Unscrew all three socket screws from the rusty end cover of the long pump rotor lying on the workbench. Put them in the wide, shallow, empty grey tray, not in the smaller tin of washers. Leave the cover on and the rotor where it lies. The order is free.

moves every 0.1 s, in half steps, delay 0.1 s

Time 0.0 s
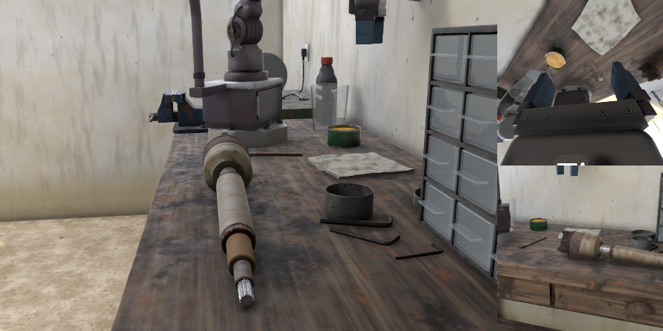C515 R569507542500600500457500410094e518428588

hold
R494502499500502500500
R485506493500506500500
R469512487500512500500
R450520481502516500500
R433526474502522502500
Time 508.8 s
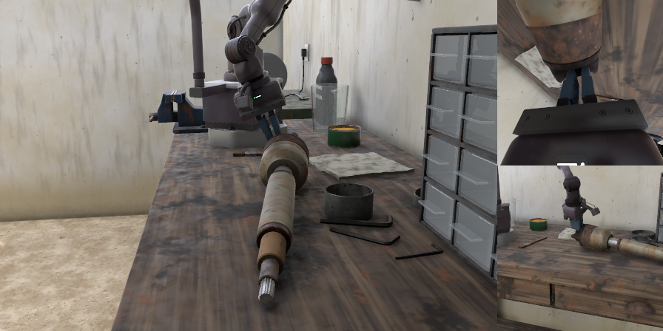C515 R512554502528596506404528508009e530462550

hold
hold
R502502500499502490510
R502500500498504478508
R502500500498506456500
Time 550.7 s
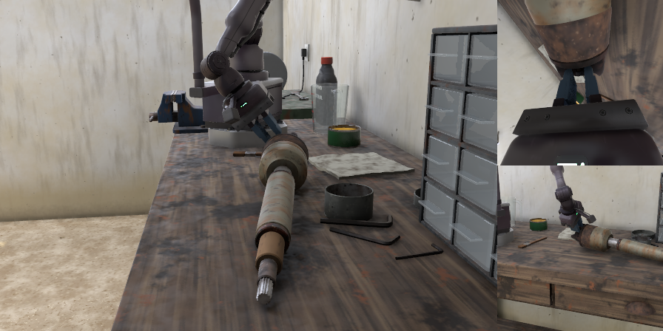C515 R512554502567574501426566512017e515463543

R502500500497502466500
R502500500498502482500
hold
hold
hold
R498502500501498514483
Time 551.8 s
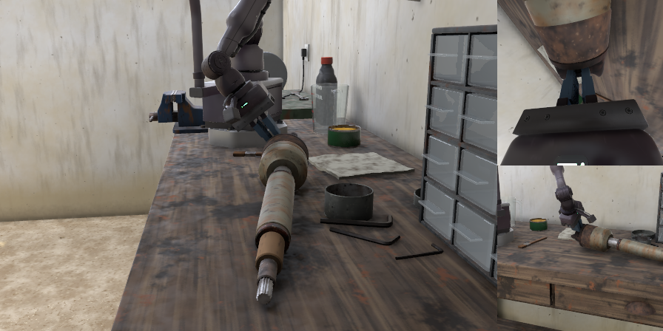C515 R512554502555584503417554511010e518462544

R498500500504498546500e565508530
hold
R498500500500502502500
hold
hold
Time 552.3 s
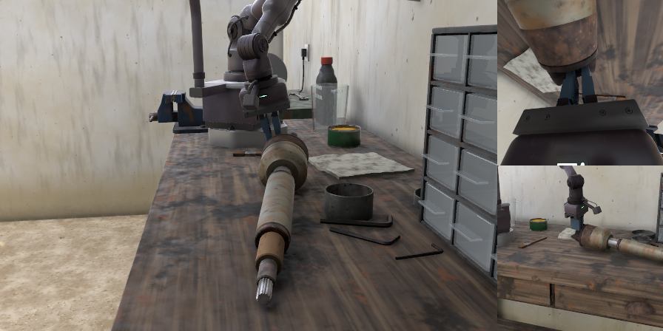C515 R512554502522597507403521510010e532463551

R500498500499500490510
R500496500498502478507
R500498502496504456500
R500498502494504438500
R500498500493506430500
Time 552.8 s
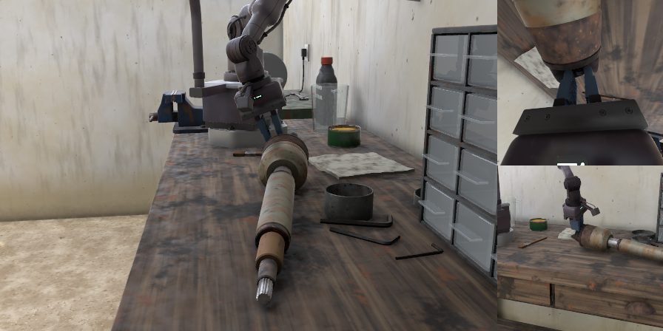C515 R512554502539592505408538511017e525461548

R500500498494506432500e416534460
R502500498495504448500
R502500500497504466500
R502500500499502484500
R500502500500500496500
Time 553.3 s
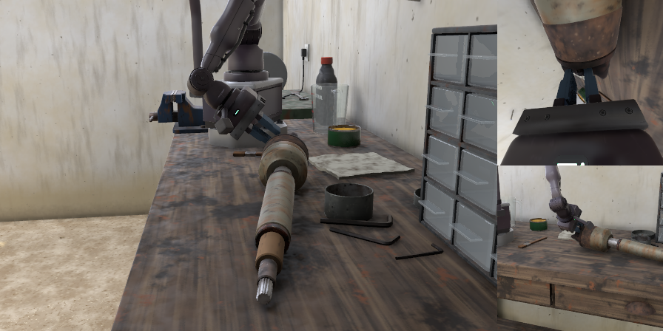C515 R512554502581558498442581512017e505468538

hold
hold
R498500500501500514484
R498500500503498530500
R500502500505494552500
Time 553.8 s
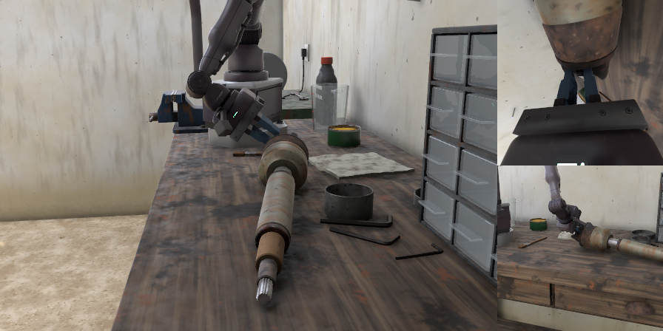C515 R512554502577564499437577512010e508465540

R500502502507494570500
R498502504507494578500e607482548
R498500504507494576500e605502546
R498500502504496548500e565508530
hold
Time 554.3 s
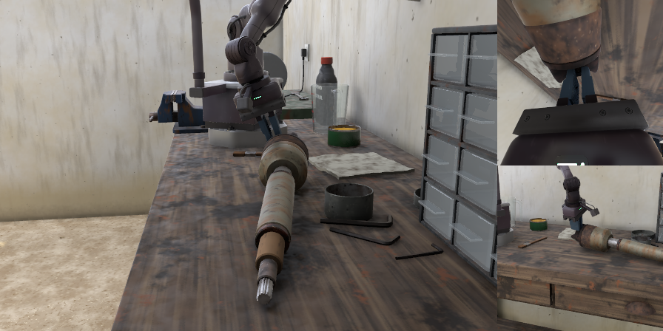C515 R512554502524597507403523510009e532462551

hold
R500500500
hold
hold
R502500500
hold
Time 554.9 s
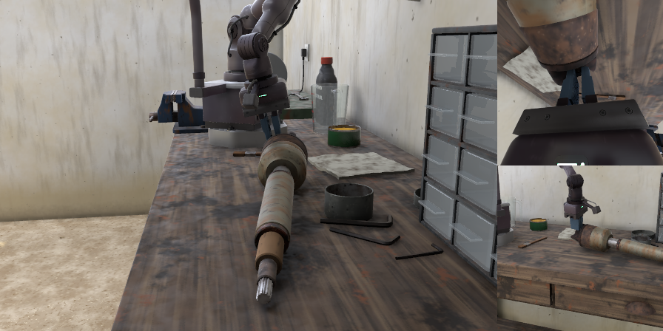C515 R511554502521597507403521510009e532462551

hold
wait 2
R500500504
R501500506
R500500504
hold
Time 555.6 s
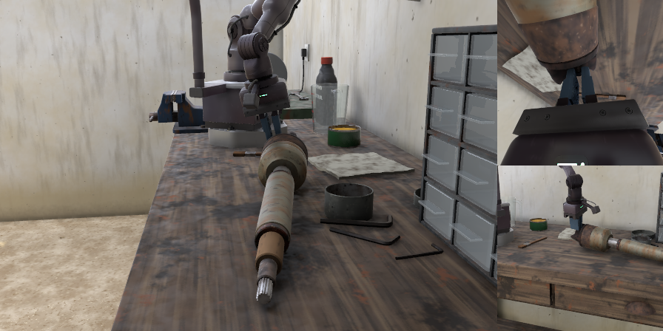C515 R512554503522597507403521510009e532462551

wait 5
R498500500500502496500
R494500501499502490500
R490502501498502480500
R484504501497502472500
R480506502497502466500
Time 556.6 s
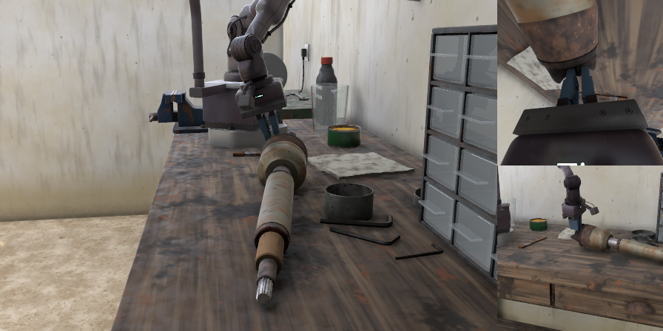C515 R511554503530595506405529510009e528461549

R478508502496500460500
R478508502496500458500
R478506502496502460500
R480506502497500464500e447530475
R484506501499500470500e464536477
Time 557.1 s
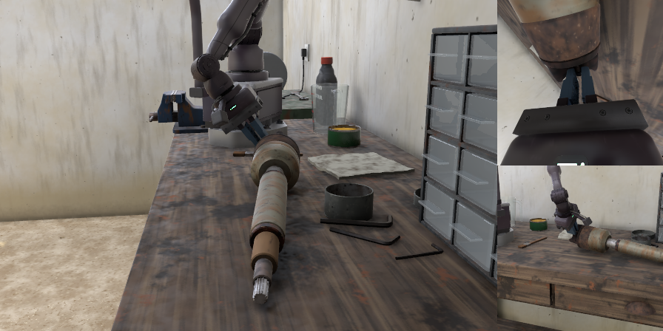C515 R504556504565576502424564510009e507466540

R490504501500500478500e478530484
R494502501499500486500e489522491
Re497512494
R498502500
R500502500500500500500
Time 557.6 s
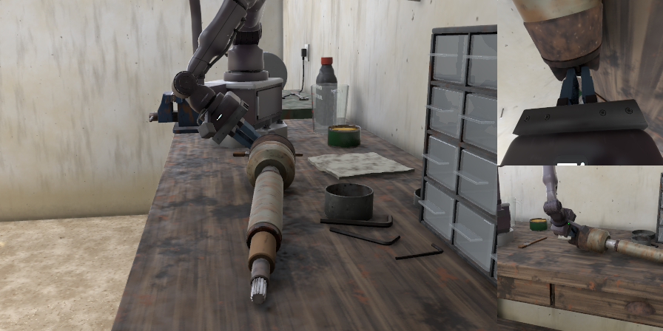C515 R502557504576565502435575509009e504471537

R500500500
hold
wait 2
R500500502
R500500504
R500500504
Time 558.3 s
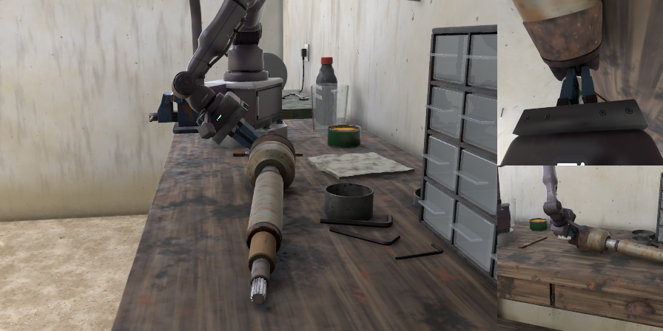C515 R502557504576565502435575509009e504471537

hold
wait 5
R500498502
R500498504
R499498506
R495494509
